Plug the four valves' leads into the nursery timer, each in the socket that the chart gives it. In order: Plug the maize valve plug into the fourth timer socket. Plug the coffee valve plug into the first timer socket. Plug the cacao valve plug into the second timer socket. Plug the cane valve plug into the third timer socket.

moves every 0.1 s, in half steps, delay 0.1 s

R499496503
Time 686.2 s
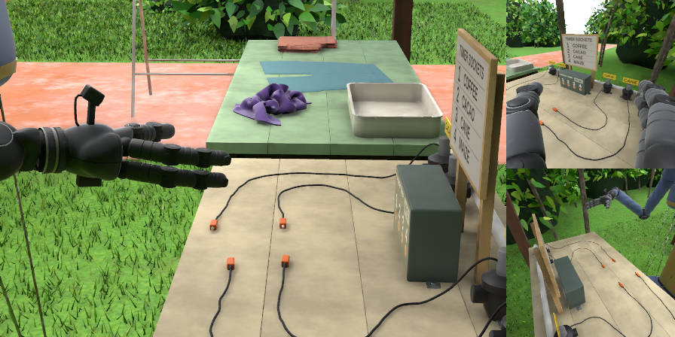C517 R477581534587514547547505412152t500408677i515590678m485590678e318628524

R499502503
R499512503e499514498
R497526504e499532498
R497540504e499544498
R499550503e495546503
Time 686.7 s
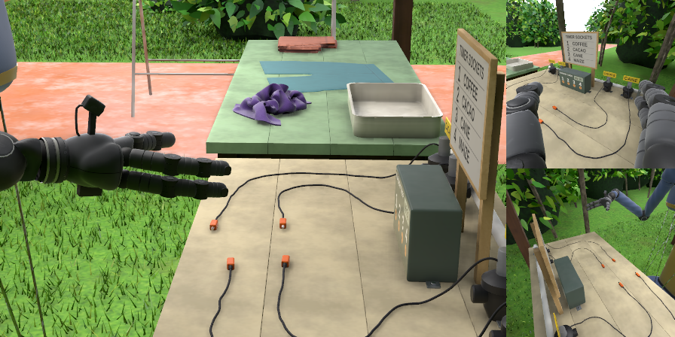C517 R477587534587514547547505412152t500408677i515590678m485590678e318634524

R499552503e494544506
R497542504e498540501
R497536504e499540498
R499538503e499540498
R499538503e499540498
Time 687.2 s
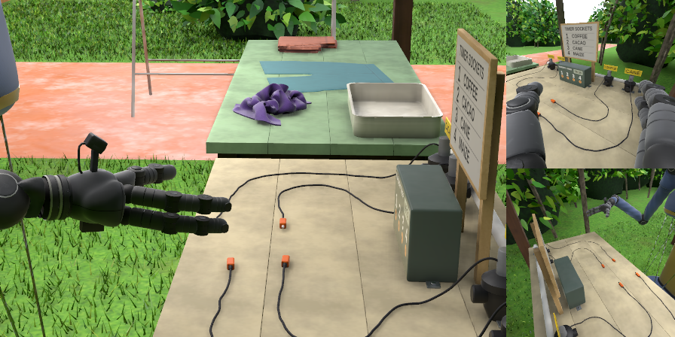C517 R477599534587514547547505412152t500408677i515590678m485590678e318645525

R499536503e499540498
R497534504e500540496
R497536504e500540496
R499532503e502540495
R498520501e503532494
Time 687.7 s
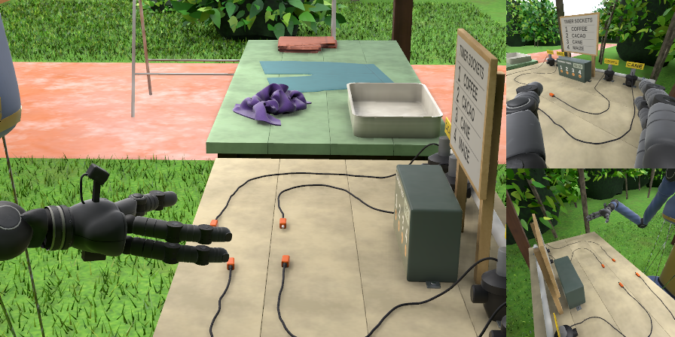C517 R477610534587514547547505412152t500408677i515590678m485590678e318656524

R498506501
hold
hold
hold
hold
R499498503
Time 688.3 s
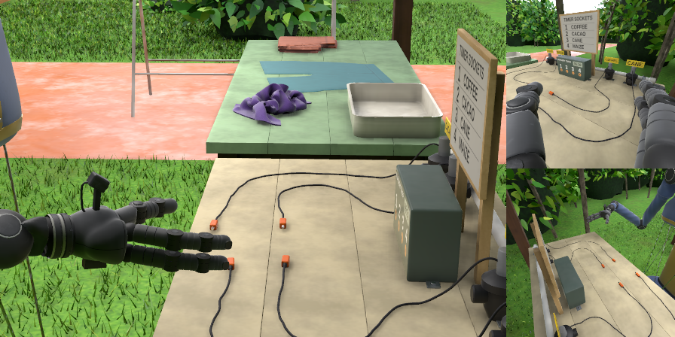C517 R477611534587514548547505412152t500408677i515590678m485590678e319658524

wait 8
R501498511t500506500i500494500m500494500
R503500523498500501500t500512500i500488500m500488500
R509500543494500501500t500511500i500489500m500489500
R516500560488500502500t500509499i500490499m500490499
R521498577474500507500t500507499i500489499m500489499
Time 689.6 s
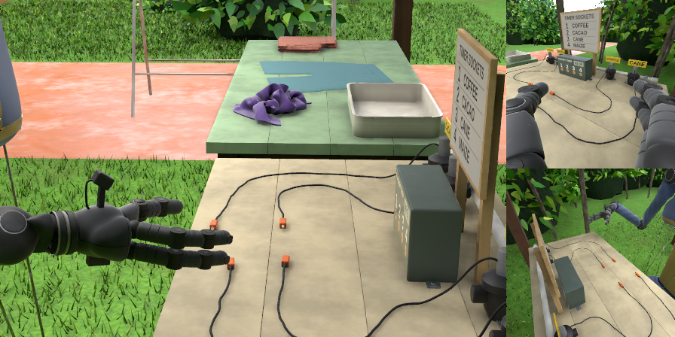C517 R479611540587516547547503412135t500420677i515578679m485578679e321659525

R523500590463500511500t500506500i500489500m500489500e554488469
R524498592455498513500t500506500i500488500m500488500e576478451
R523496590450494513500t500507500i500488500m500488500e598464433
R518494577450492513500t500508500i500488500m500488500e600442411
R514494561458492511500t500508500i500488500m500488500e588424397
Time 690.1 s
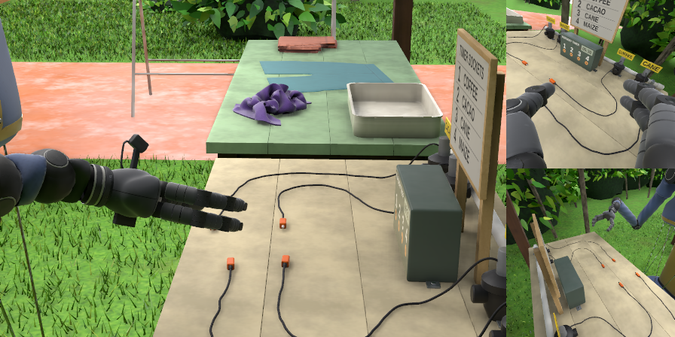C517 R485612562583540538550475417106t500431677i515559678m485559678e342652512

R510496549464490510500t500509500i500488498m500488498e587422404
R509496547464490510500t500509500i500488493m500488493e600432432
R511496542468490508500t500510500i500488488m500488488e597444458
R509496534474490507500t500510500i500494493m500494493
R506498528480490506500t500510498i500496492m500496492
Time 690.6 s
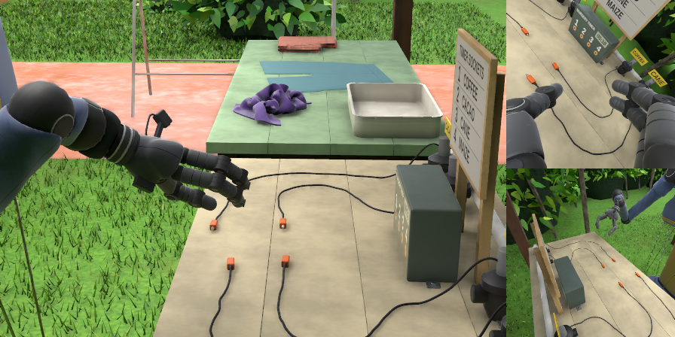C517 R488612574577556529558454433071t500445677i515539669m485539669e366637497

R506494528480490506500t500512490i500497493m500497493e564438459
R506494528480490506500t500512486i500497495m500497495e563416440
R505496527480490506500t500511491i500498499m500498499e563402435
R504498529480490506500t500499500i500500499m500500499e562402442
R506496528480488504500t500500498e561400452
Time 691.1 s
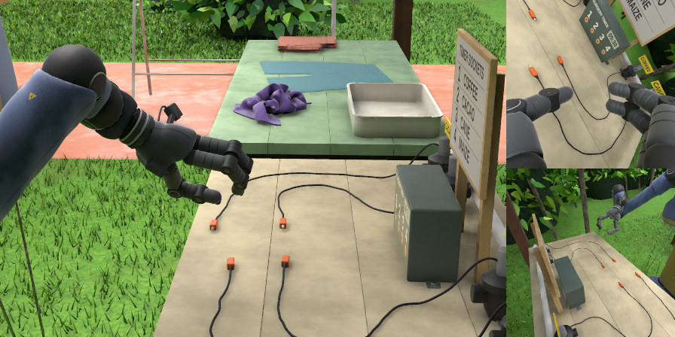C517 R490612580573564524565446447049t500463664i515535662m485535662e384616485

R507496530480486504500t500504498i500497499m500497499e561402461
R505496531480486506500t500511496i500492497m500492497e563404469
R504496529480486506500t500499498i500501500m500501500e562402476
R504496529480486504500t500496497e559402483
R505496531480486504500e560402489
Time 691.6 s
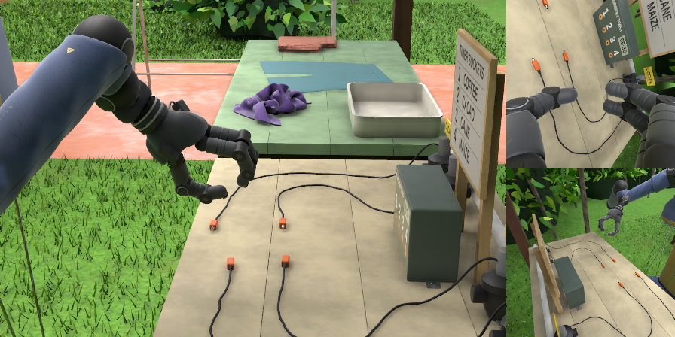C517 R492613587569570519572439466043t500466661i515532660m485532660e402590478

R506496533478484505500i500502501m500502501e564402498
R509496538473478505500e569400507
R512496544471474504500e571404519
R511496546471474504500e570404526
R511498551466468504500e572410539
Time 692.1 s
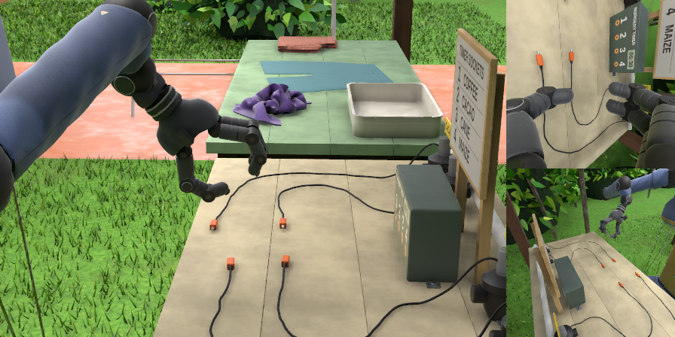C517 R495613596564576514577436495050t500463660i515536661m485536661e422563483

R515498567456454503500e582410552
R520500580450442499500e583426572
R522500585449434498500e570454569
R519502583452432494500e554464560
R516504577454432490500e546426548
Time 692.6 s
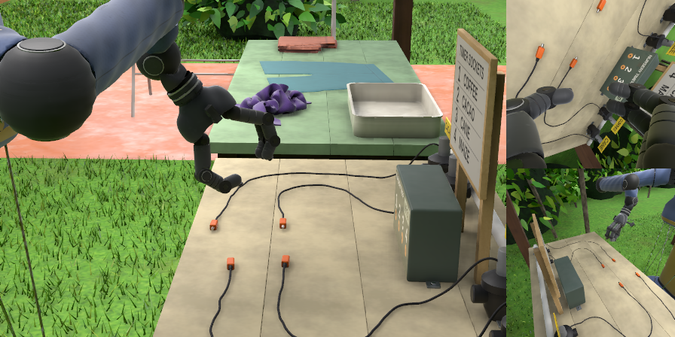C517 R500614615559580511563446556050t500463660i515536661m485536661e443545501

R517504575456432489500e537402544
R518504572459430490500e528414540
R518508572460430489500e523458535
R517514570460428492500e521488536
R519508569458426493500
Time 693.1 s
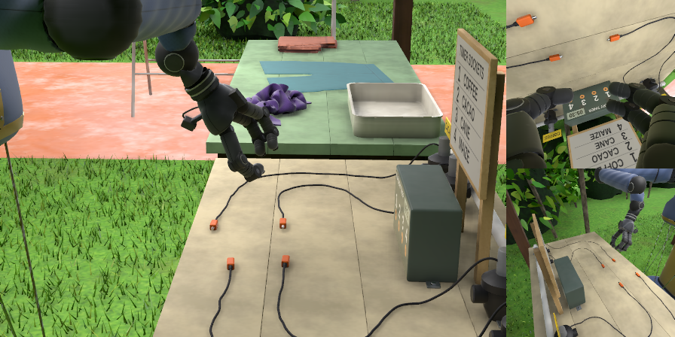C517 R505616634558580516508475596050t500463660i515536661m485536661e453527515

R518514568457426496500
R518516568457426500500
R517520566456428507500e532480569
R517522561457428513500e532470578
R517528559458428520500
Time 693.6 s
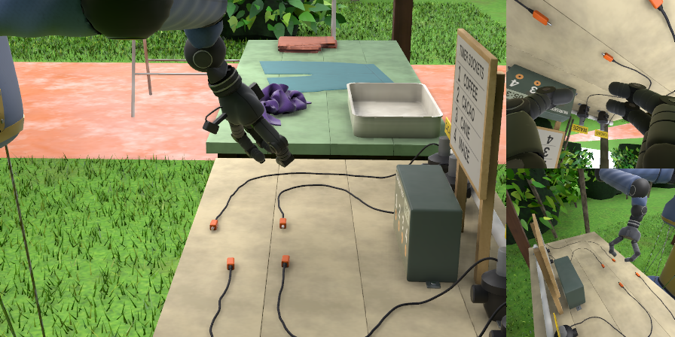C517 R510621651545588518444512582050t500463660i515536661m485536661e462521534

R517534554461430525500
R515538549466436529500
R513542543471444531500e528486617
R509546534477456530500e520472616
R508548528484466525500e515482605
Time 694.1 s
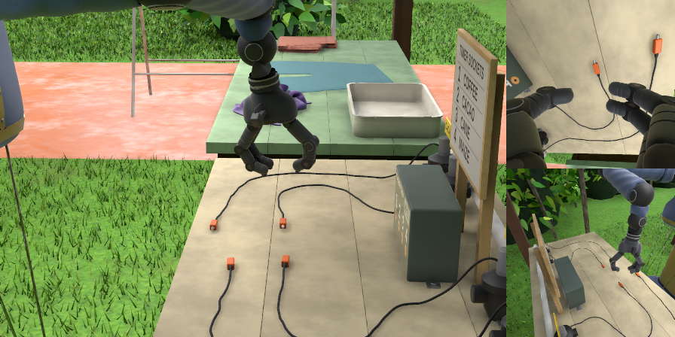C517 R514633663513599506406510532050t500463660i515536661m485536661e469516563

R505546518489476517500
R503542510492486511500
R501530502
R498518501498498501500
hold
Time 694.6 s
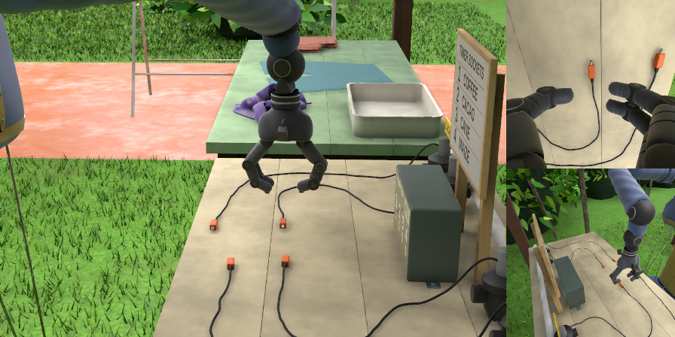C517 R515644666500600500401500516050t500463660i515536661m485536661e471518575

hold
hold
hold
hold
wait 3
R496516500t500506499i500495499m500495499
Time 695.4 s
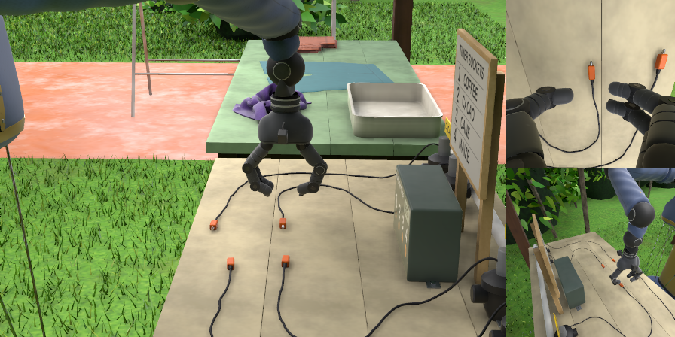C517 R515644666500600499401500516050t500463660i515536661m485536661e471518575

R494534497
R494542494t500504499
R496536493502500499500t500506500i500494500m500494500
R495534496t500506500
R495534496i500494500m500494500
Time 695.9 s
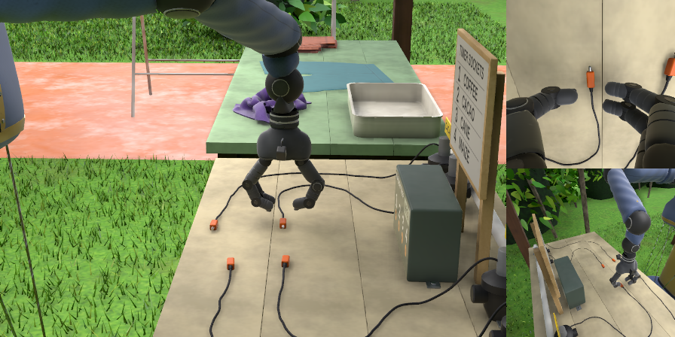C517 R514654665500600500401500516033t500472659i515528661m485528661e472525574

R496530497i500494500m500494500
R497526499t500501500i500494500m500494500
R498518501t500502500i500494500m500494500
R498510501t500503500i500494500m500494500
R499504503t500504500i500494500m500494500
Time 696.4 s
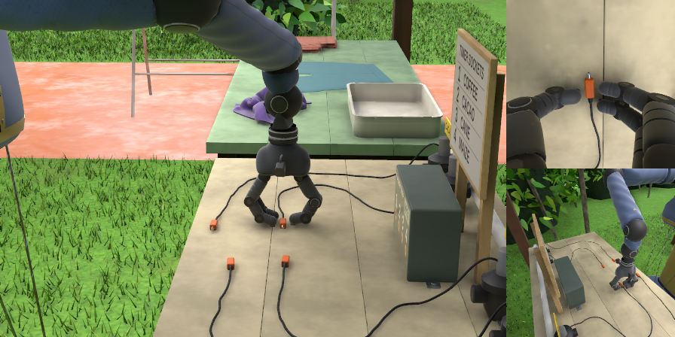C517 R514661664500600500401500516021t500476659i515519661m485519661e472530574

Rt500504500i500494500m500494500
Rt500504500i500495500m500495500
Rt500504500i500495500m500495500
Rt500505500i500495500m500495500
R498500501t500499500i500500499m500495500
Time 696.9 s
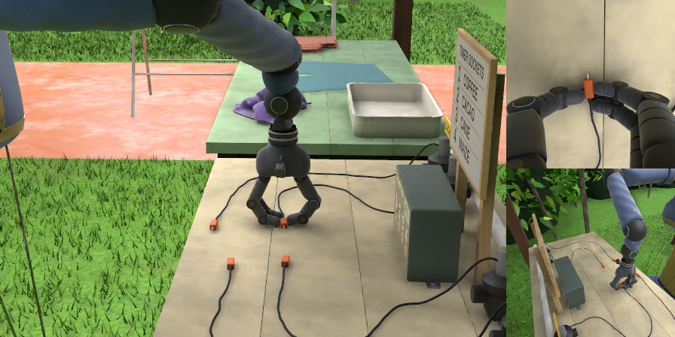C517 R514661664500600500401500516009t500481659i515512661m485512661e472530574

R498498501t500501499i500499499m500499499
R499488498t500507496i500494497m500494497
R502474495499500498500t500514493i500488495m500490494e500480491
R505458484504494486500t500518490i500485492m500486492e495462464
R507450471508486473500i500485492m500486492e489456427
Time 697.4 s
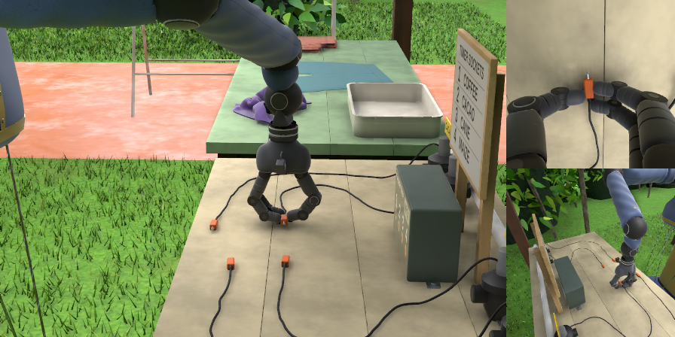C517 R515656663504600501401504514006t500482658i515511660m485510660e471525571

R510454459511476460500t500518490
R511462453511470451500
R515472447506466447500i500484491m500486492
R516478444501464445500
R521482441493460447500e473482419
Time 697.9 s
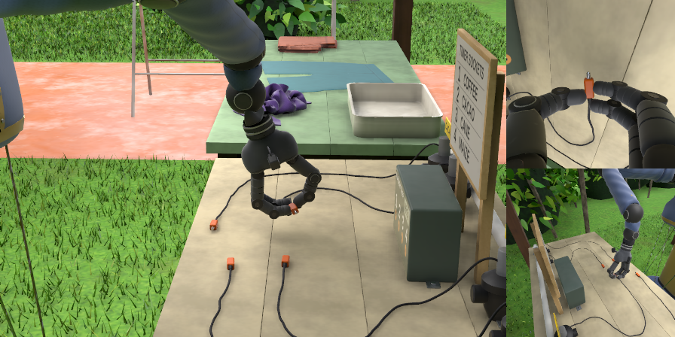C517 R520647650543589513411545489005t500483659i515512660m485509660e465516545

R525486437484458452500e474476434
R532488431473456462500e477472449
R534490428464456474500
R538492426459454486500e480474463
R540494427455454497500e482488462
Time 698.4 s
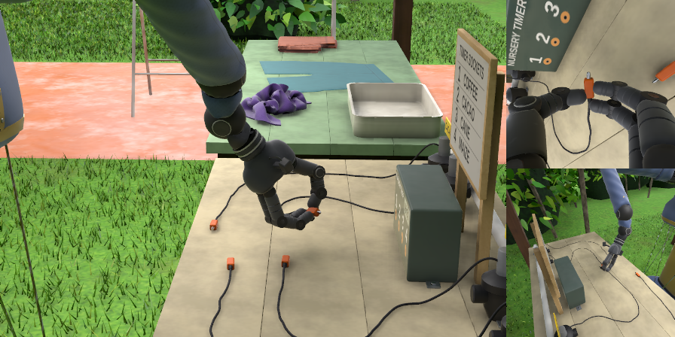C517 R529644631562577514441558443005t500483659i515512660m485509660e460507533

R542496426454454504500e485502463
R544498429455454505500e488500473
R548502432460454505500e487506471
R550504435464454505500e490516472
R549508443472460503500e490520473
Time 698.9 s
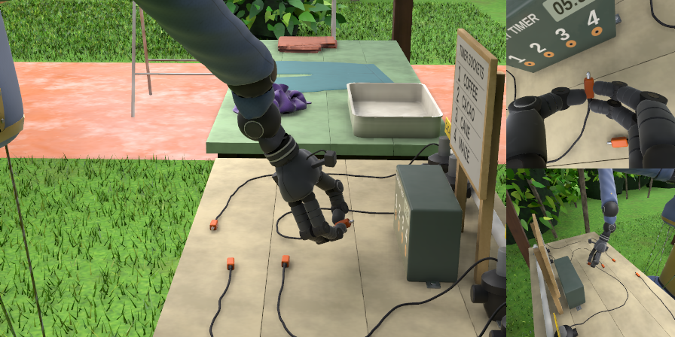C517 R541645612554584508472527408005t500483659i515512660m485509660e456507525

R545510456479468500500e490536469
R534508475488480499500e495536478
R524506490495492498500e501524493
R512500501e504512503
hold
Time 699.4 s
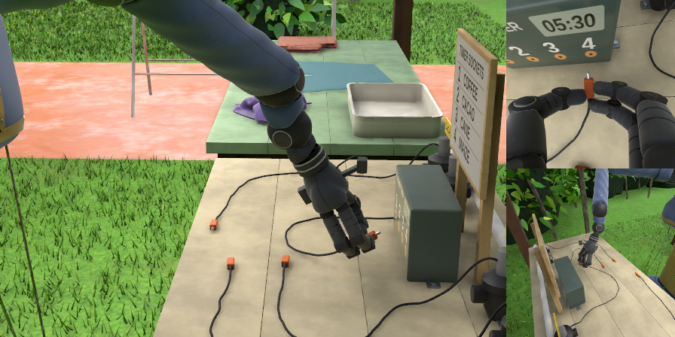C517 R550648605552585508488517402005t500483659i515512660m485509660e455512521

R498496501500500500500
hold
hold
R502500504500498509500
R506502503501498520500
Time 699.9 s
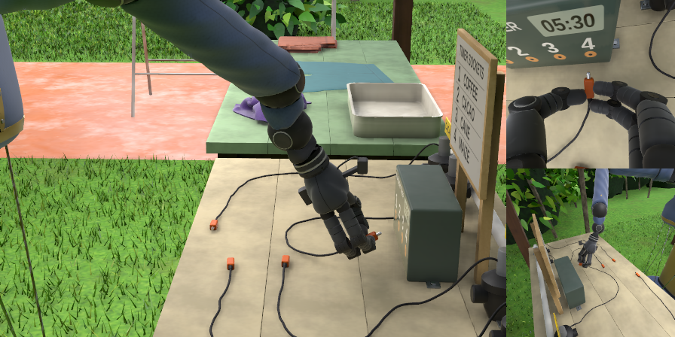C517 R550648605550586509488517402005t500483659i515512660m485509660e455512522

R508504503502496529500
R509506500502496533500
R510504502503496535500
R513504502504496534500
R514504501504496534500
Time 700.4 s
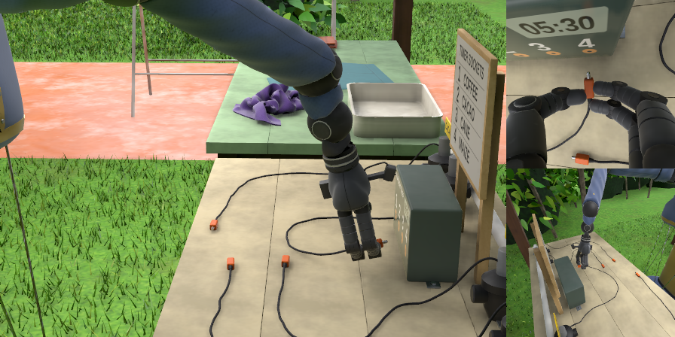C517 R552650605524596513487516402005t500483659i515512660m485509660e459514530

R513504500503498532500t500517490i500485492m500487492
R514502501503498528500t500514492i500487494m500489494
R516502501502498521500
R516502501500498513500t500513493i500488494m500490495
R514500501
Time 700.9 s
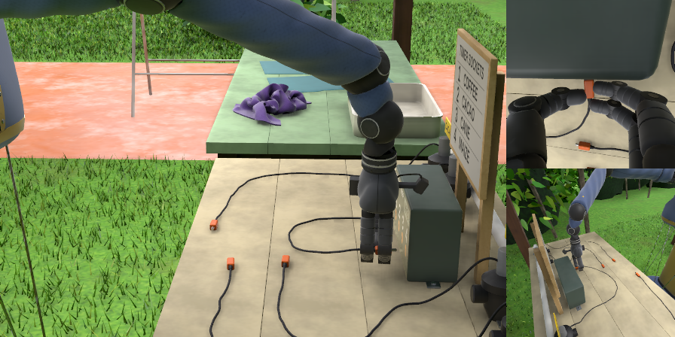C517 R556652604501599516485516402006t500483659i515512661m485509660e465518543

R512498501m500489494
R512496501
R513496502
R513498502
R510498502
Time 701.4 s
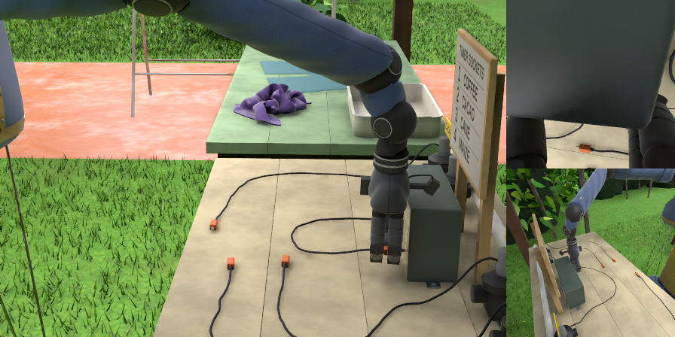C517 R559652604501599516485516402006t500483659i515512661m485509661e466519547

R514498501t500515491i500486493m500488493
R516498501t500517490i500485492m500487492
R518498500t500518489i500484491m500485491
R516498501
hold
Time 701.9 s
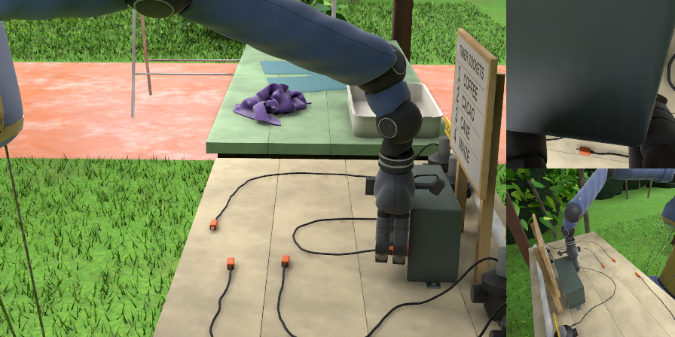C517 R561652604501599516486516402005t500483659i515512660m485509660e467520550

hold
R501498502
R495498503
R495498503
hold
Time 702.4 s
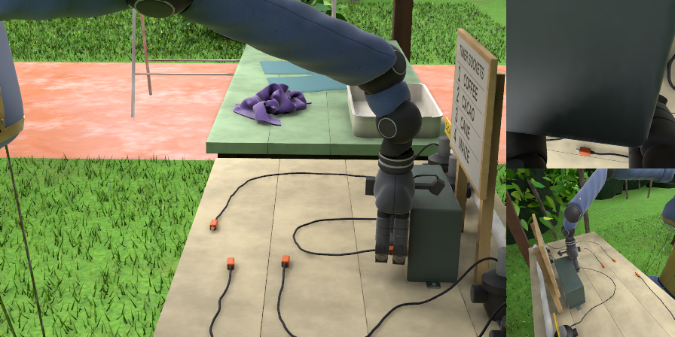C517 R561652604501599516485516402005t500483659i515512660m485509660e467519549

hold
R499498503t500516490i500486492m500488492
R504498503t500509495i500494496m500496496
Rt500501499i500503499m500505499
Rt500498500i500505499m500508500
Ri500505499m500507500
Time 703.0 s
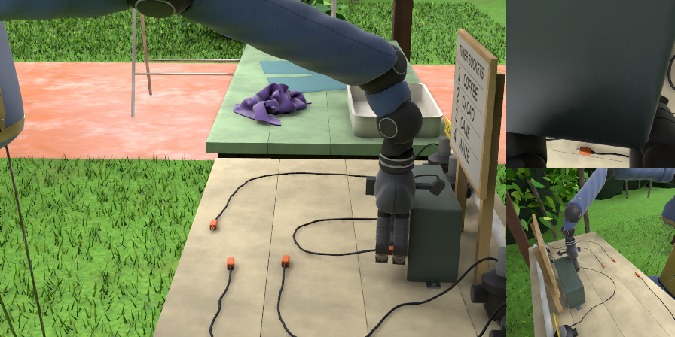C517 R561652604501599516486516402008t500483658i515514660m485513660e467520549

Ri500504500
R498496501t500496500i500504500m500504500
R492484502t500487500i500511500m500511500
R486472503499500498500t500486501m500511500
R471458504497496490500t500493500
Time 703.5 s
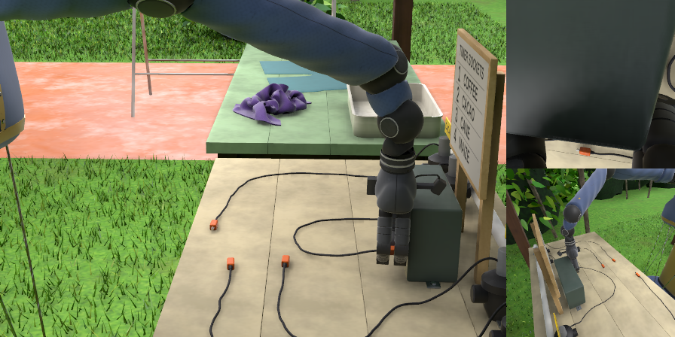C517 R561650604501599516485516402028t500473659i515524660m485524660e466517547

R455452505496492480500
R451460506493488465500
R452472507489484454500t500501500
R451482510486478448500
R452488512485474447500
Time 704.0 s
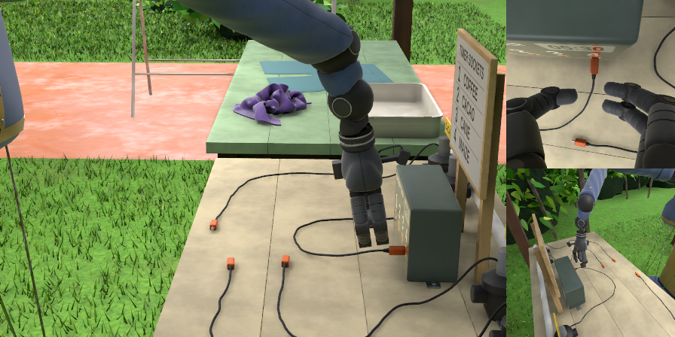C517 R551641605528595510500510401037t500469658i515529660m485529660e457504528

R449492511481472447500e476492454
R446496508477468451500e479516452
R439498509471460463500e484528457
R434504508466452479500e486524465
R435508510464448501500e495498491
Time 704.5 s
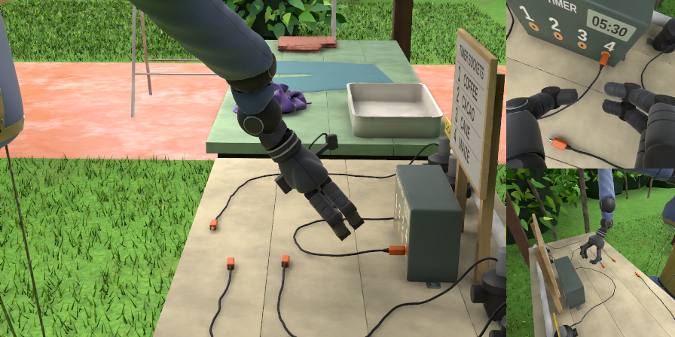C517 R537639607561579507531484406037t500470659i515529660m485529660e451505518

R439512509465448523500
R449512511469450539500
R454516511471454547500
R460520510475458552500
R463524508481460553500
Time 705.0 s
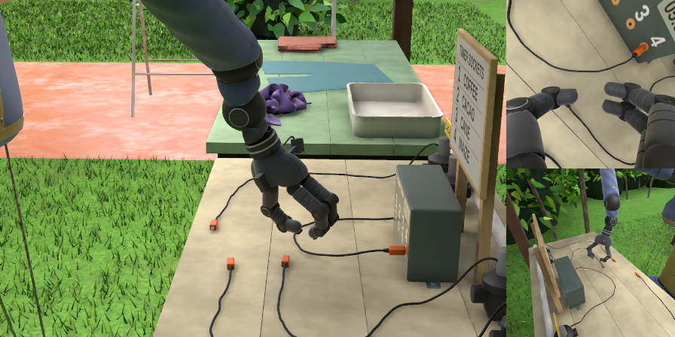C517 R522644609536593506574476438037t500470659i515529660m485529660e455496528

R467528506485468549500
R472530506487476541500e531512572
R479528507493484529500e525506564
R488522507497492515500e516500548
R493510504e510502527
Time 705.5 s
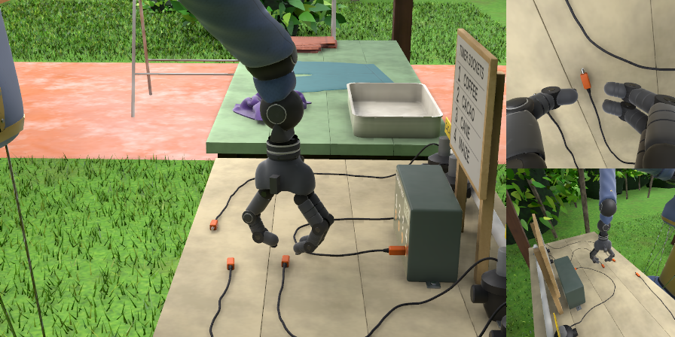C517 R514652610502600500591499459037t500470659i515529660m485529660e460495544

R496502500499500503500
hold
hold
hold
hold
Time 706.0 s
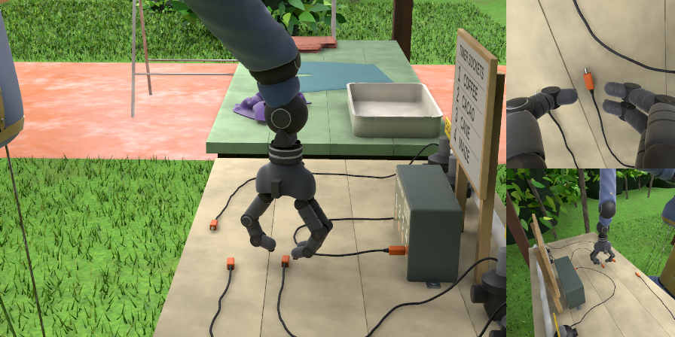C517 R514653610500600500591500460037t500470659i515529660m485529660e461495545

hold
R500496504
hold
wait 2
R495514503t500505500i500495500m500495500
R493528504
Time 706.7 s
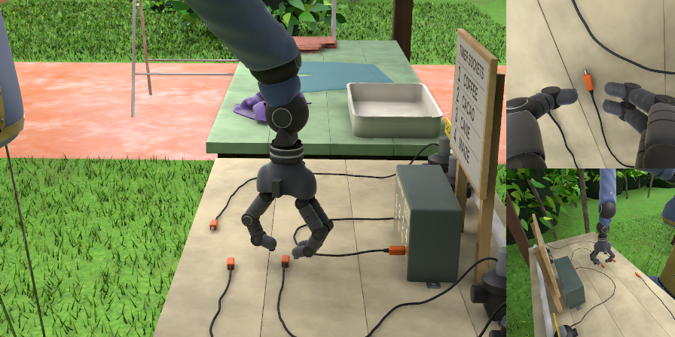C517 R514653610500600500591500460037t500470659i515529660m485529660e461496545

R495532503t500504500m500495500
R499524503t500503500i500495500m500495500
R496520502i500495500m500495500
R496514502t500503500i500495500m500495500
Rt500503500i500495500m500495500
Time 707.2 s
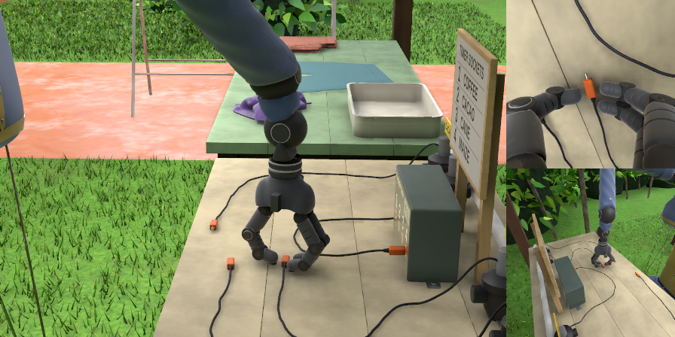C517 R513661611500600500591500460022t500476658i515521660m485521660e463501546

R499502503t500503500i500496500m500496500
Rt500504500i500496500m500496500
Ri500496501m500496501
Rt500504501i500496501m500496501
R498502501t500504501i500496501m500496501
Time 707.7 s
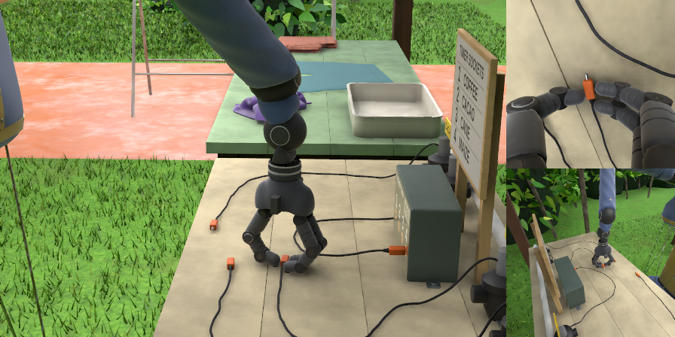C517 R513661611500600500591500460012t500481658i515514660m485515660e463501546

R496500502t500499500i500495500m500495500
R497492504t500503499i500498499m500498499
R500478504499500498500t500510495i500492496m500492496e497484504
R505458513501506486500t500517491i500488493m500488493
R510446524505514470500t500518489i500486492m500486492
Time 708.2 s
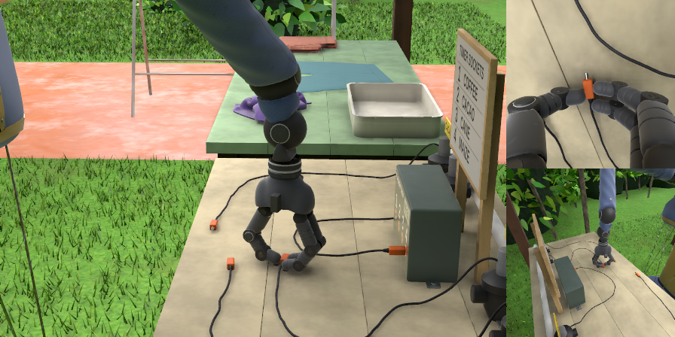C517 R514658611502600500591499459007t500483659i515512660m485512660e461497545

R513452529511520456500i500485492
R519462535516526449500
R522472538522532448500m500487493
R526478545527536449500
R531484549534538457500
